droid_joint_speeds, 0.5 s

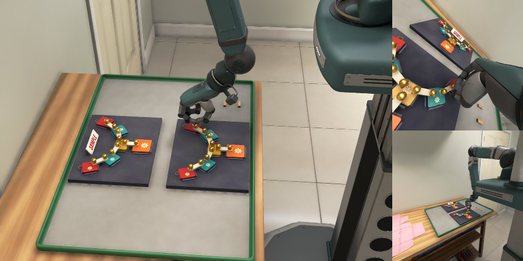R joints 4 67 130 -53 0, 427 -13 44, -3 0 -100, 100 -8 -3, 0, tips 17 40 106, 19 51 108, 5 40 64. Torso joints 875. Base. Camera 317 1045 945, 8 -75 -66, -100 -10 -1

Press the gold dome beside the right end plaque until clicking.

[0.01, 0.13, -0.10, -0.03, -0.01, 1.00, 0.000, 0.000, 0.000, 0.000, 0.000, 0.000, 0.000, 0.000, 0.000, -0.001, 0.000, 0.000, 0.000]
